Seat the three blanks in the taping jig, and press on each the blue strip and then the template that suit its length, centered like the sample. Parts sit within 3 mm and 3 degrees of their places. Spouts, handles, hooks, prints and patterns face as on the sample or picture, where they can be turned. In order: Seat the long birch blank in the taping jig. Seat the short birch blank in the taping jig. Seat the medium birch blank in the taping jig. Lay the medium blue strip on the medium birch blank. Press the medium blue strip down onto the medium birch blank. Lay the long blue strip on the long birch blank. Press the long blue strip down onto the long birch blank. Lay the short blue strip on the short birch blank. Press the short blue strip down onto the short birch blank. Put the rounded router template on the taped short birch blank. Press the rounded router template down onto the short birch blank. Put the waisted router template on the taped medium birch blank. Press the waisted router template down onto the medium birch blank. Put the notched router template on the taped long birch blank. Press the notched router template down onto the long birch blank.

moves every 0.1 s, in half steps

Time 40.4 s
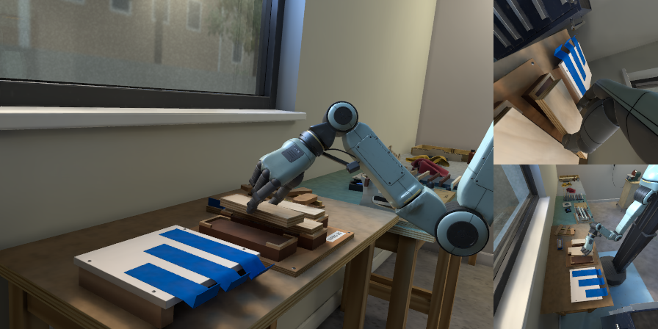C510 R511562478461585535435501424037t520517649i519593650m508554576r487552568e617561459

R463530459498478501500
R478528475499486503500
R491516489
R497504497498498501500
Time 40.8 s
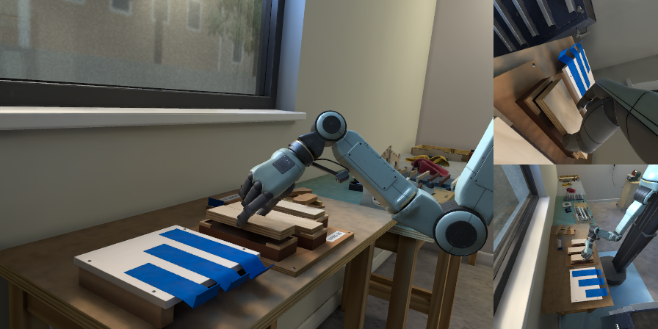C510 R507567473457585531442500419037t520517649i519593650m508554576r487552568e615560459

R500498500
hold
hold
R499504498504498494500
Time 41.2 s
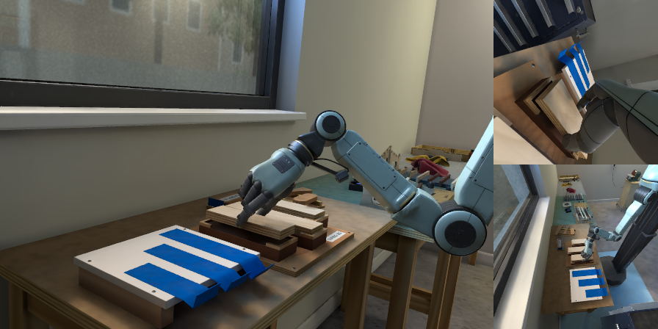C510 R507567473458585531442501419037t520517649i519593650m508554576r487552568e615560459

R499506498506496489500
R499508498505496491500
R497510499
R496506500
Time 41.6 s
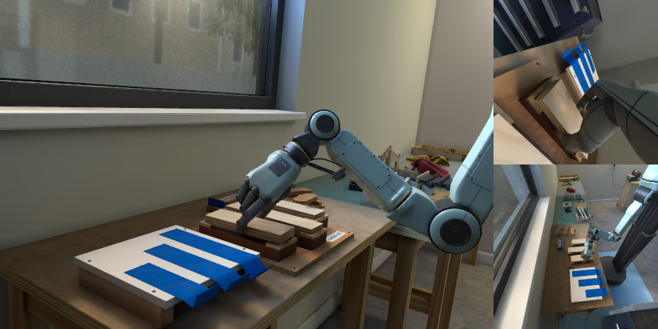C510 R506569473461586533444506417037t520517649i519593650m508554576r487552568e612560459

R493502499
R495504498501500502500
R497508499502502504500
R499508498501502506500
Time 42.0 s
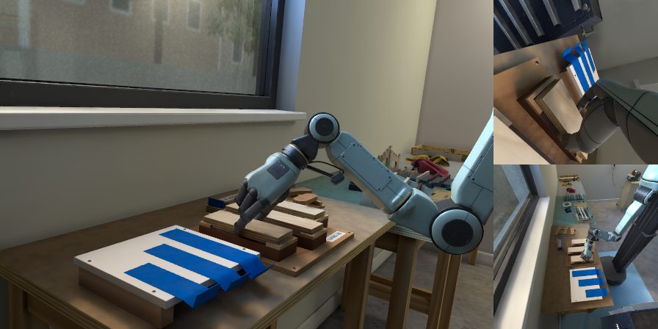C510 R506570472460585534443506418037t521517649i519593650m508554576r487552568e613560459

R502504499497502508500
R504504500496500506500t499517498
R505504502497500503500
R503502503498500501500
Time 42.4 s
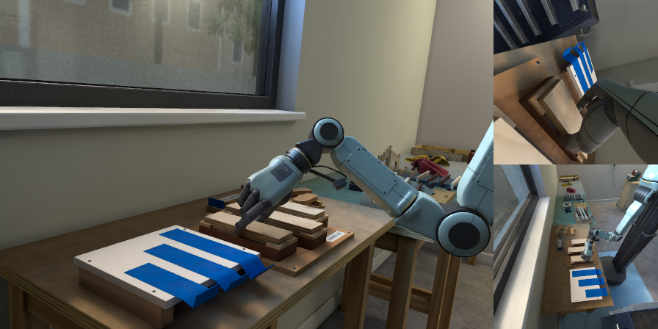C510 R506571473457584532443501418037t519517649i519593650m508554576r487552568e616561458

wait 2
R500502500t500509499i501491499
Rt501500500i500499500
Rt500499500i500501500
hold
Rt500499500i500501500
Ri500501500
Rt500495500i500505500m500500501r500500501
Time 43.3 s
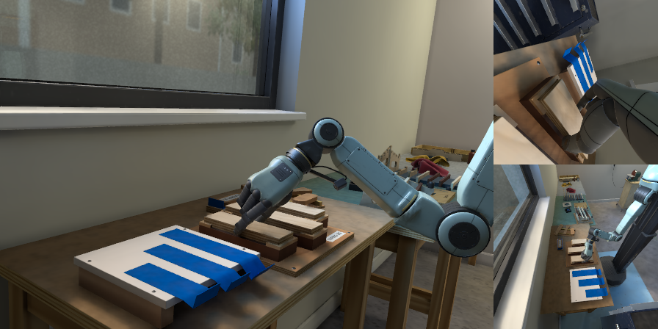C510 R506571473457585531443501418041t519514649i518596650m508554576r487552568e616561458

Rt500495500i501507500m500499506r500498505
Rt500497500i501505500m500498509r500497508
Rm500498509r500497508
Rm500500507r500499506
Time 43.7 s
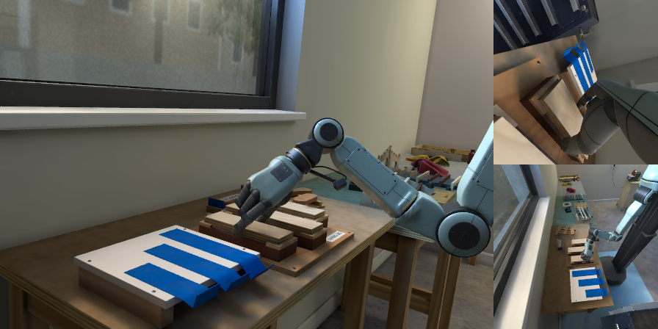C510 R506571473457585531443501418046t519511649i519601650m508552585r487549576e616561458

Rm500501505r500500504
Rr500500503
hold
hold
R500482500
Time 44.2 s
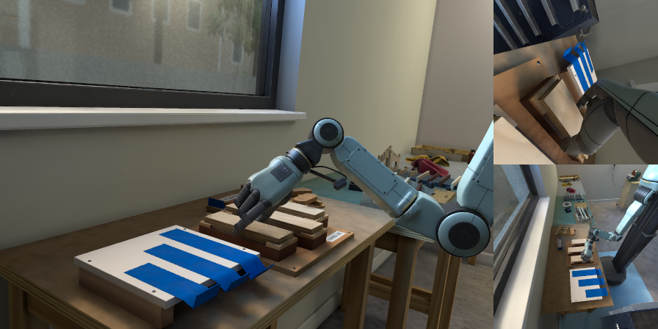C510 R506571473457585531443501418047t519511649i519601650m508553589r487549579e616561458

R500464496498502501500t500502500i500498500
R500452480493512505500t500505500i500495500
R500450465489522509500t500509500i500491500
R500458454486526513500t500511500i500489500
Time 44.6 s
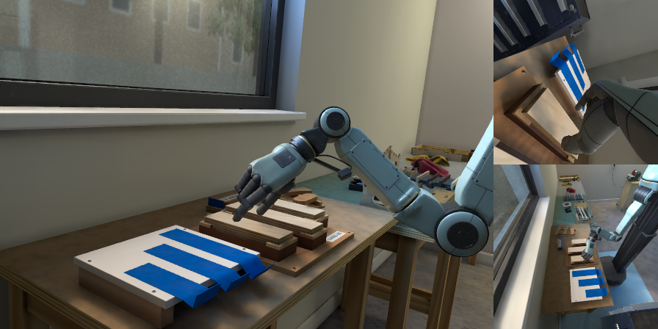C510 R506562469457584531436495423040t519515649i519597650m508553589r487549580e615561457

R500470450484528513500t500511500i500489500
R500478448484530513500t500510500i500489500
R500484450484530513500t500510500i501489500
R500486450484528513500t500510500i501489500
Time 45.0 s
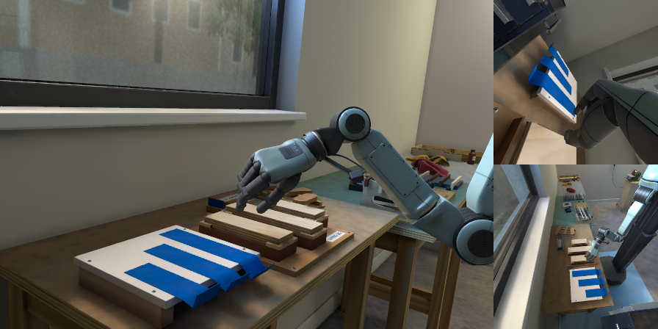C510 R506556457456584531422480441021t519528649i520583650m508553589r487549580e622562452

R500488450484528513500t500510500i500495500
R500492450484528513500t500504500i500495500
R500494448484530513500t500504500i500496500
R500496448484530513500t500501499i500497499
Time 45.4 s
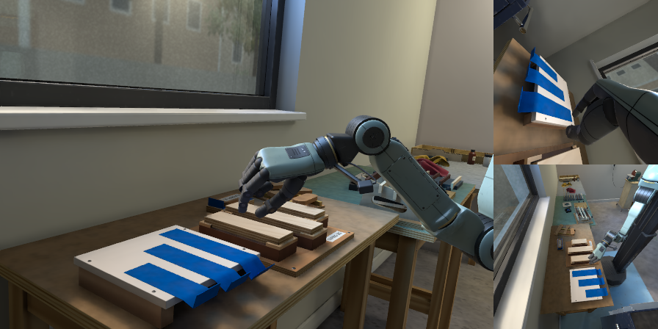C510 R506554446454584531413466463009t519536649i521576650m508553589r487549580e628564449

R500496448484528513500t501508498i501493498m500500498r500500498
R500498448484528513500t500501500i500500501m499500500r500500501
R498500451483530512500t500505499i500496499m500500499r500500499
R500502450483530512500t500508498i501492498m500500497r500500497
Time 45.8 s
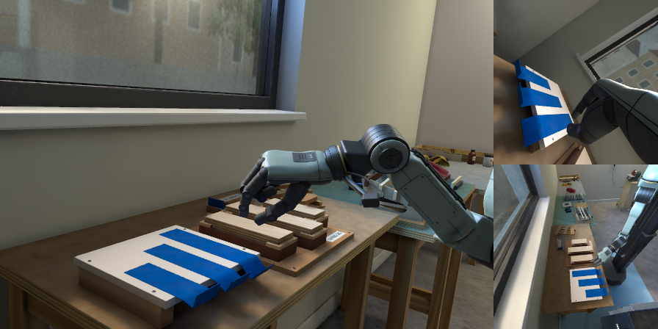C510 R506554435453583531412455488004t520540648i521572650m508553589r487549579e630564446

R500502448484530513500t500499500i500500499m500500501r500500501
R500502448484530513500t500496501i499505501r500500502
R498504449485530511500i499507502
R498508449485530511500
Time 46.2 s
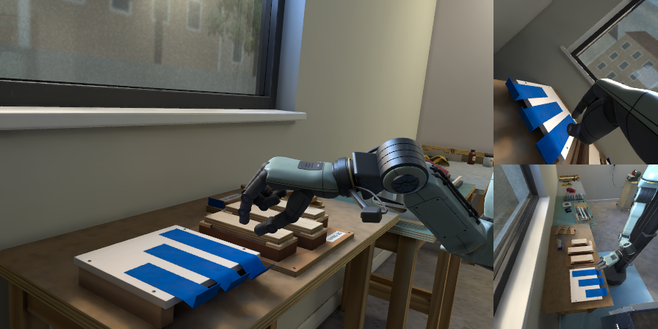C510 R506554424453582532416447514004t520539648i521573650m508553589r487549580e627563441

R500512448484530513500
R500516448484530513500
R500518448485530511500
R498524451485528511500
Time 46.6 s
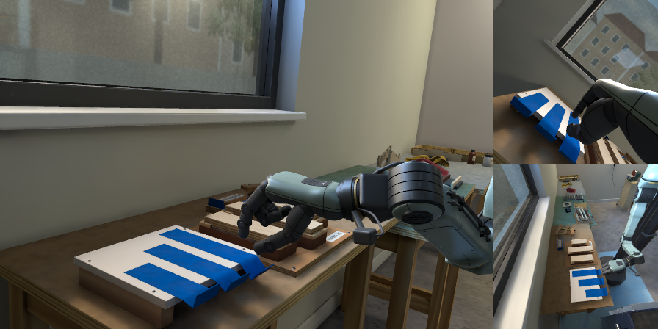C510 R506558412452581533428442538005t520539648i521574650m508553589r487549580e621561433

R500530454487526510500
R500530465490520507500
R499526478493512505500
R501516491496506502500
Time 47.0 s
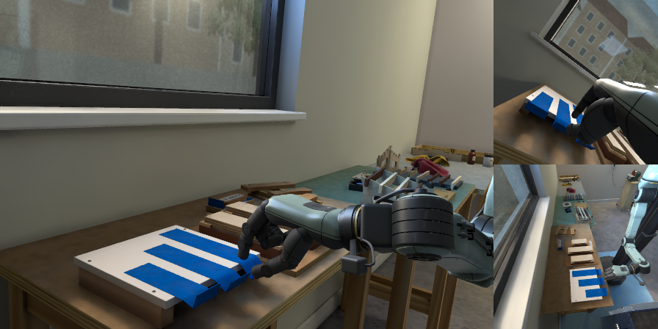C510 R505564404452581534439441553005t520538648i521574650m508553589r487549580e617559427

hold
R500500500
hold
hold
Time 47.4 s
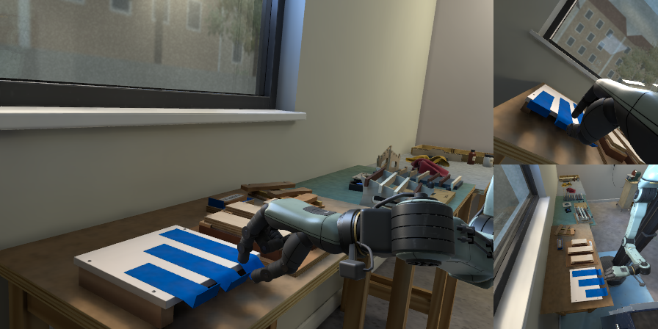C510 R505565404452581534439442554005t520538648i521574650m508553589r487549580e616559426

R493516505
R488528512
R488530512499500498500
R489526509
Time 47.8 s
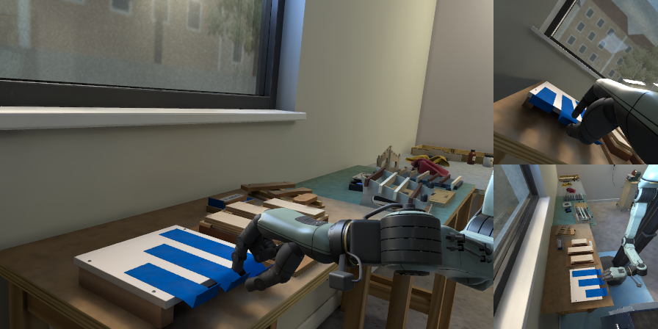C510 R503570406453582534439442554005t520538648i521574650m508553589r487549580e616559427

R488522507
R490518507
R495512504
hold
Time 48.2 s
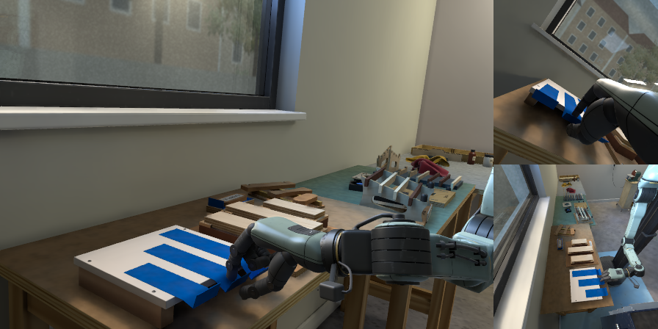C510 R501574407453582534439442554005t520538648i521573650m508553589r487549580e616559428

hold
Rt500501500i500499500
Rt500504500i501496500
hold
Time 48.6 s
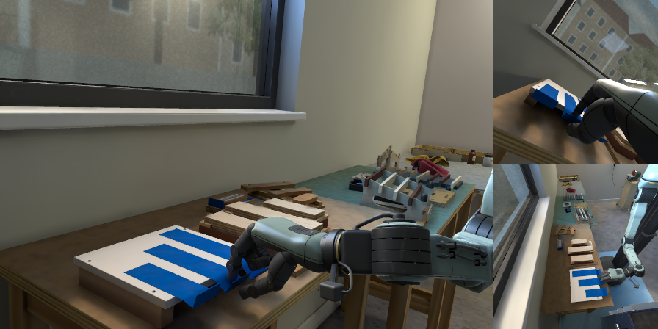C510 R502573407453582534439442554002t520540648i522571650m508553589r487549580e616559428

Rt499504500i500496500
Rt500504500i500496500
Ri500496500
Rt500504500i500495500
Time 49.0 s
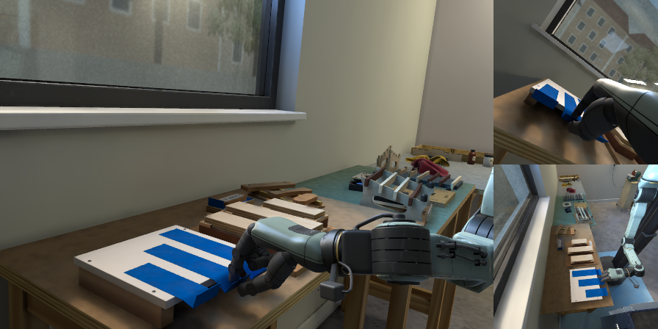C510 R502573407453582534439442554000t520545648i522567650m508553589r487549580e616559428

Rt500504500i501495500
Rt500504500
Rt500504500i500498500
Rt500503498i500495498r500500499
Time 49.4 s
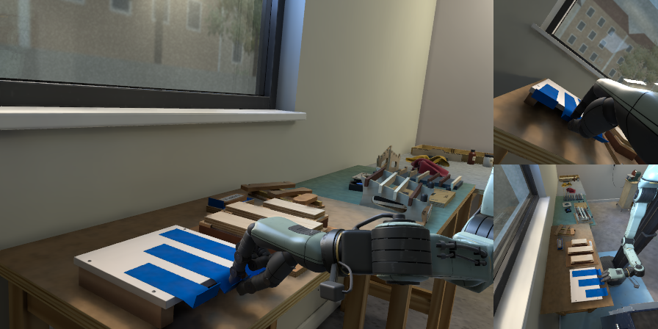C510 R502573407453582534439442554000t520547649i522565651m508553589r487549580e616559428

Rt501508497i502490496m500500496r500500496
Rt501512495i502486494
R500498500498500501500i502487495r500500496
R498490501496504502500m500500496r500500497
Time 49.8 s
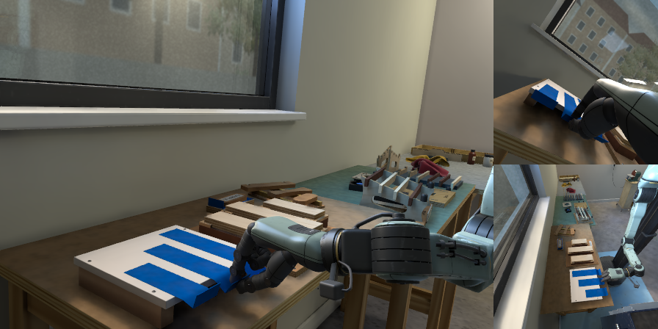C510 R501573407453582533439443555000t520548648i522563650m508553586r487549576e616559428

R497482503497510503500i502488496r500500497
R495478504497510503500m500500496r500500497
R493476505497508503500m500500496r500501497
R491470508499506503500
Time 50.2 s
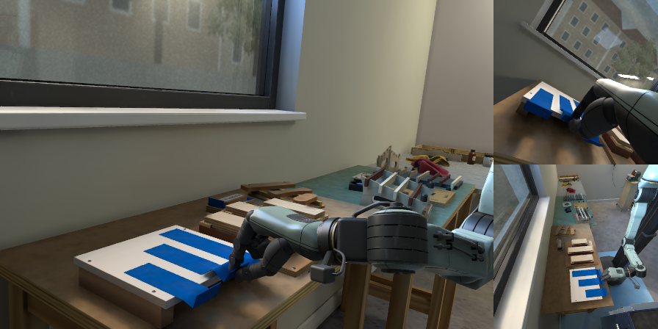C510 R500568408453581535445442560000t519548648i522563650m508553580r487549572e613557426

R491464508502504504500m500500497r500501497
R489460509502502504500m500500497r500501497
R485458511502500506500
R480454515504500505500m500501497r500501498
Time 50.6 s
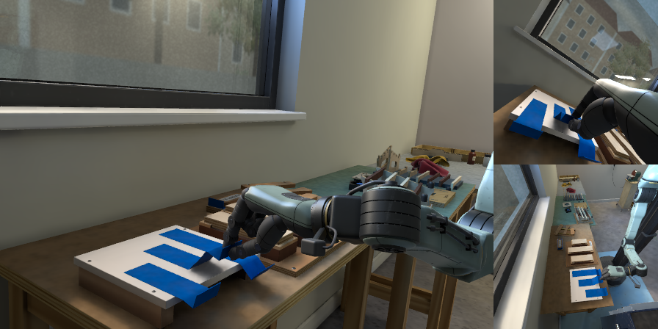C510 R497559410451579536447440560000t519548648i522563650m508553577r487550569e610556425

R477448518504500505500
R474438520503500507500
R472438521505500507500
R467440525505500507500
